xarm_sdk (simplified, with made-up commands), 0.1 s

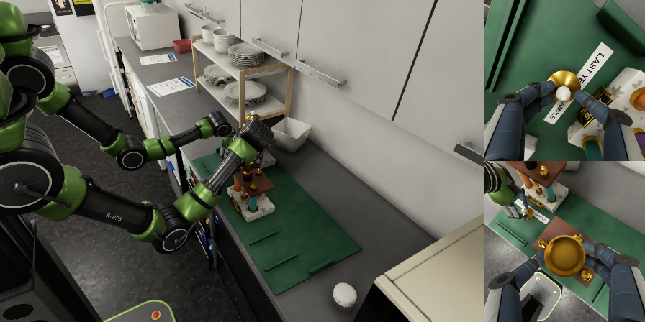R 625 0 1226, 38 32 -87, 64 -77 0, 50, tips 0 -34 145, 12 33 147, -12 34 146. L 675 247 1045, 0 -1 -100, 89 46 0, 30, tips 0 24 145, 12 -23 146, -12 -22 146. Base. Camera 241 -701 1856, 36 70 -62, 89 -46 -1
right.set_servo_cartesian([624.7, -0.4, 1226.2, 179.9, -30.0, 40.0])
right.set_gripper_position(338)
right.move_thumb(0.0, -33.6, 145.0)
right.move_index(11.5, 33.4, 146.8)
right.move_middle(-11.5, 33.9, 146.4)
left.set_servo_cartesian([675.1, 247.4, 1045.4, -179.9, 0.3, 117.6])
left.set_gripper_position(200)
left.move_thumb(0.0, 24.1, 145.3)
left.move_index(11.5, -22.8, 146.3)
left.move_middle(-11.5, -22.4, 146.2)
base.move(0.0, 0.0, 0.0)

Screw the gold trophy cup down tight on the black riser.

right.set_servo_cartesian([623.8, -0.4, 1227.2, 179.9, -30.0, 36.2])
right.set_gripper_position(237)
right.move_thumb(0.0, -18.7, 141.9)
right.move_index(11.5, 20.5, 144.6)
right.move_middle(-11.5, 21.1, 144.3)
left.set_servo_cartesian([675.1, 247.3, 1045.5, -179.9, 0.3, 117.6])
left.set_gripper_position(204)
left.move_thumb(0.0, 24.4, 145.3)
left.move_index(11.5, -23.2, 146.4)
left.move_middle(-11.5, -22.8, 146.2)
